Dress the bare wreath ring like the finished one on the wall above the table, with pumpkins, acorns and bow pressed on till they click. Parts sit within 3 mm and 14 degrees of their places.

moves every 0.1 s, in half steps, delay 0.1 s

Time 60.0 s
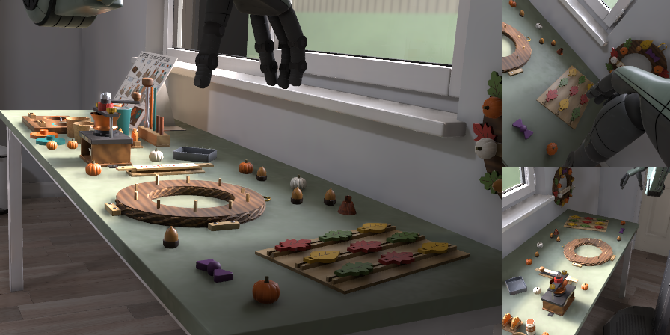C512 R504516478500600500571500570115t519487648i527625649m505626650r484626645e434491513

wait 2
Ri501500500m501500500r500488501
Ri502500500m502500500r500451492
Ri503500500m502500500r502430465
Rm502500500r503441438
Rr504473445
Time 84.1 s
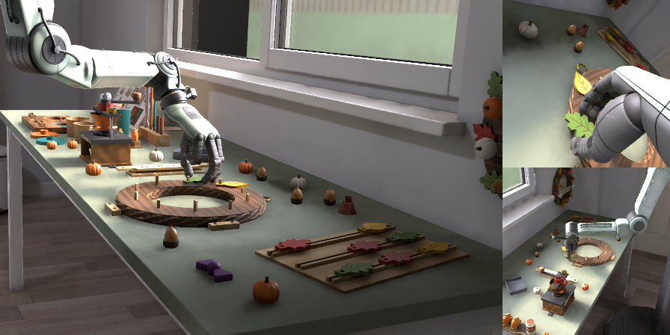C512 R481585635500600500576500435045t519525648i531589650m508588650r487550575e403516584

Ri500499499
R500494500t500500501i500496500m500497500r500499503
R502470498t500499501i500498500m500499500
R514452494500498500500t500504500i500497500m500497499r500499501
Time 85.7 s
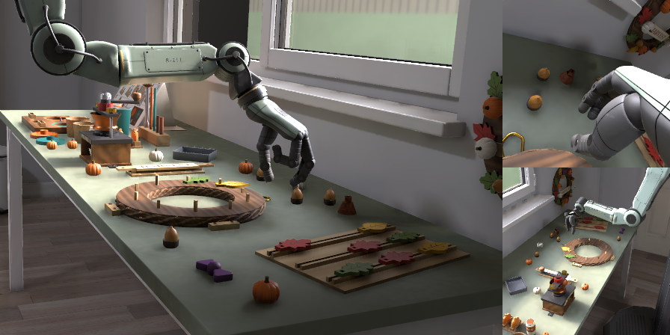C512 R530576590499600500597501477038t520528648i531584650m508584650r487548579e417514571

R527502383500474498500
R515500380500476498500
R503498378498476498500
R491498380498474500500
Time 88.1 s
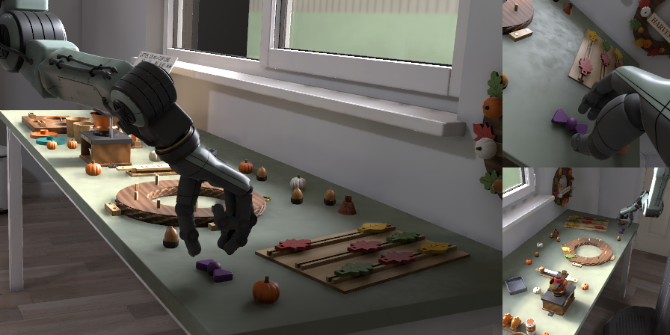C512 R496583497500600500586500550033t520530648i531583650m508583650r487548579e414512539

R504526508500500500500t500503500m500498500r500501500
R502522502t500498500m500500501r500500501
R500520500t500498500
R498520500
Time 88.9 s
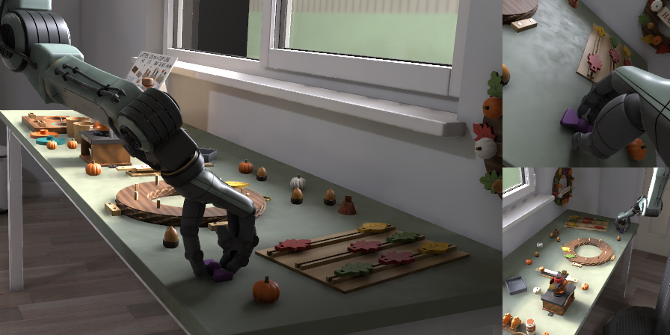C512 R497591499500600500586500551031t520531648i531581650m508581650r487548580e415511538

Rt500501500i500499500m500497499
Rt500504500i500496500m500494499
Rt500507500
Rt500508500i500496500m500496500
Rt500503500i500496500m500496500
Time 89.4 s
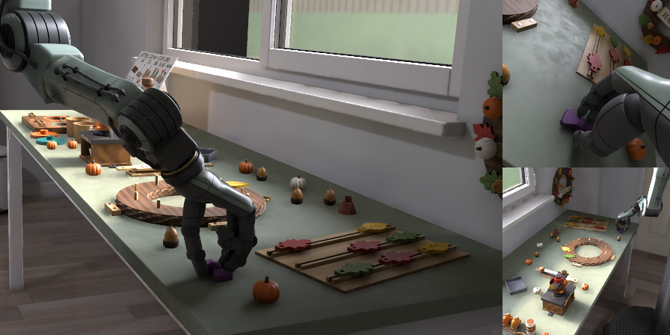C512 R497591499500600500586500551020t520537648i531577650m508575649r487548580e415511538

Rt500503500i500496500
Rt500499500i500501500m500501500
Rt500504499i500499500m500499500r500500499
Rt501509498i499497499m500497499r500500496
Rt501511497i499495499m500495498
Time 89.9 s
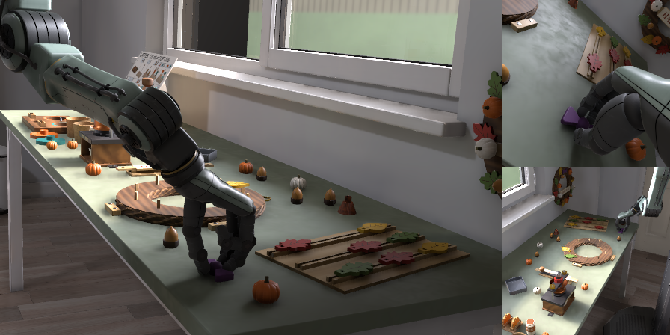C512 R497591499500600500586500551016t520539648i531574650m508574650r487548578e415511538

Ri499496498r500500496
Rt500510497i500494498m499493497r500500497
Rr500500497
Rm499494498r500501497
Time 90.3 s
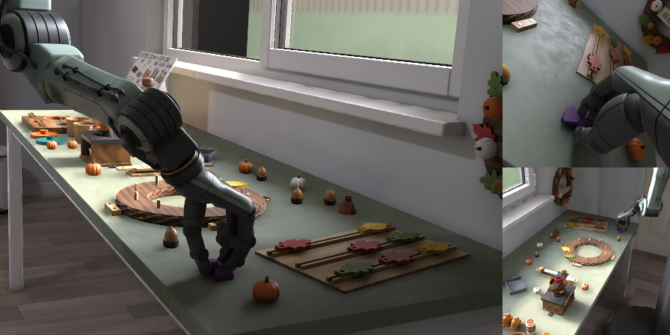C512 R497591499500600500586500551014t520540648i531574649m508573649r487548574e415511538

Ri499495499r500501497
R500496500
R500472502r500501497
R500446510
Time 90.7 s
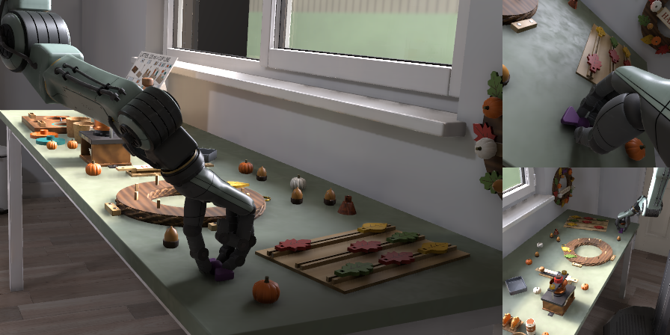C512 R497588499500600500586500551014t520540648i530573650m508573649r487550570e415512539

R505434542t501509498i500496499r500501498
R508436574500502500500t501510497i499495499r500501498
R511458602
R513484618m500495498r500501499
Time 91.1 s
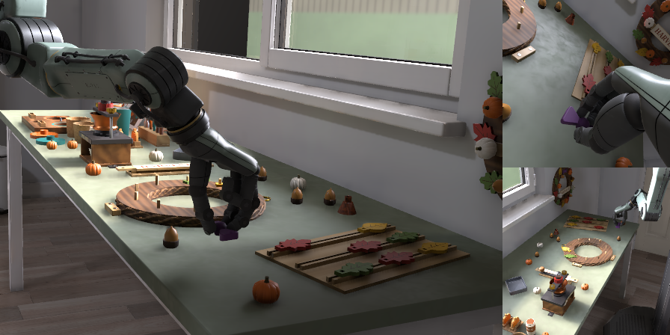C512 R499575514500600499587501550014t520540648i530573650m508572649r487551567e409515549

R515498624502502500500
R515502624
R513500624502502500500
R513500624
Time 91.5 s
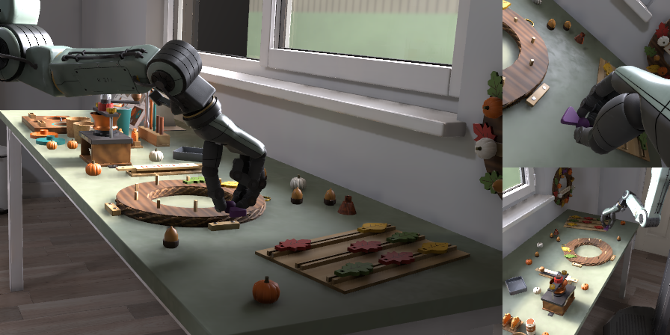C512 R502575541499600499587501549014t520540648i530573650m508573649r487552567e401518559

R513500624502502498500
R513502624502502498500
R513502624502502498500
R515500624502502498500
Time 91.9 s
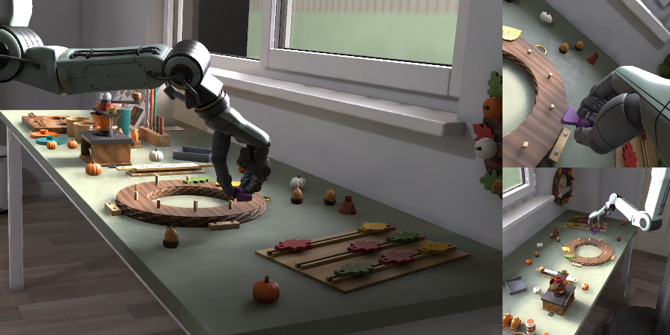C512 R505575569499600499588501547014t520540648i530573650m508573649r487552567e396518564

R515500624
R515500624502502500500
R515500624
R515502620502502498500
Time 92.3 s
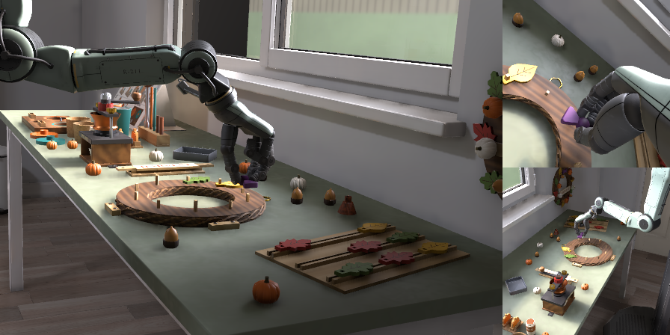C512 R508575596499600499589501546014t520540648i530573650m508573649r487552567e399518567

R510510596
R508516566t500511497i500495498
R503514534
R502506512
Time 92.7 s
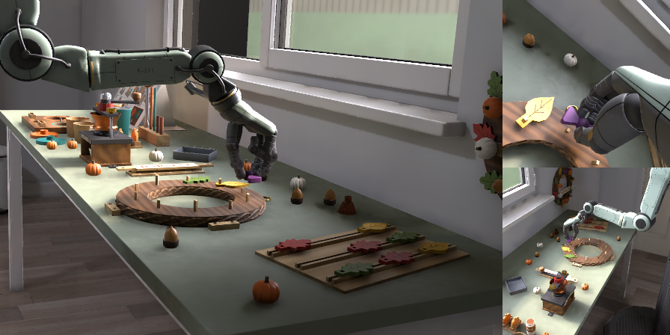C512 R509578612500600499589501545014t520540648i530573649m508573649r487552567e403517569

Rt500509498i500497499m500496499
Rt500507498i500498499m500497499
hold
R492504498
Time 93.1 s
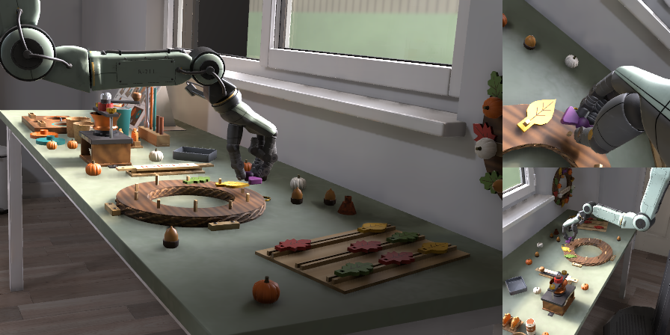C512 R510578612500600500589500545014t519540648i531573649m508573650r487552567e403517569

R484510498500496500500
R484512500
R490514500502498500500
R496514500
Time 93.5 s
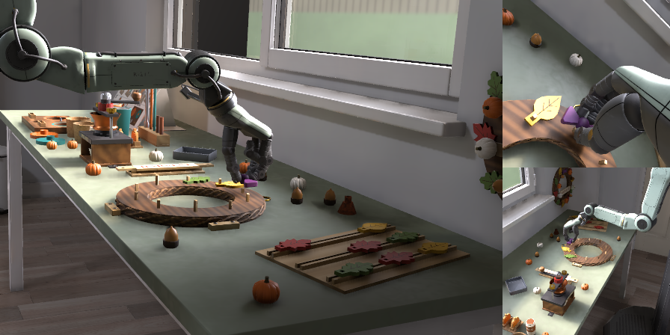C512 R507581612500600500588500547014t519540648i531574649m508573650r487552567e400518569

R500512498
R502510500
R500508500
R500506500
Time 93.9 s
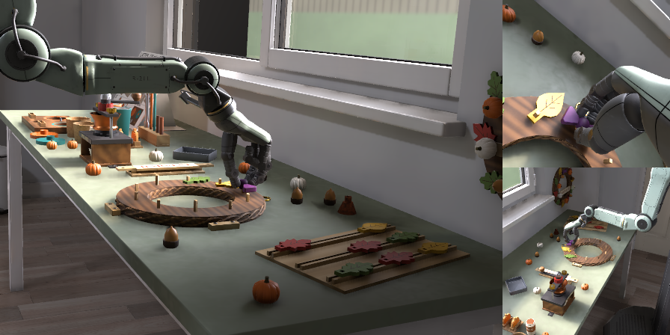C512 R507583612500600501588500547014t519540648i531573649m508573650r487552567e400518569

Rt500508498m500496499
Rt500509497i499497499m500495498
hold
Rt501512496i499495499m499494497r500500501
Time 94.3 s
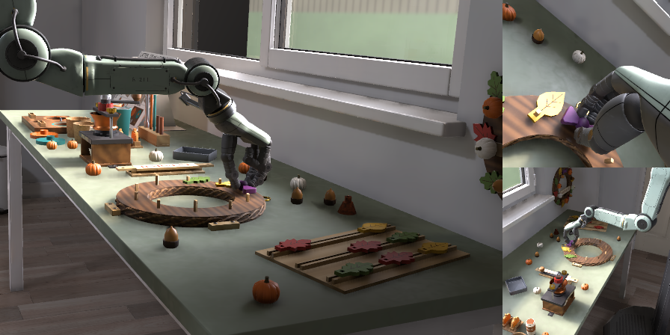C512 R507583612500600500588500547014t519540648i530573649m508573650r487552567e400518569

R500504500t502521493i499491498m499490496r500499502
R500510500t503531488i498485495m499485493
R500514500r499500500
R500514500t503531488i498485495m499484493r500501499
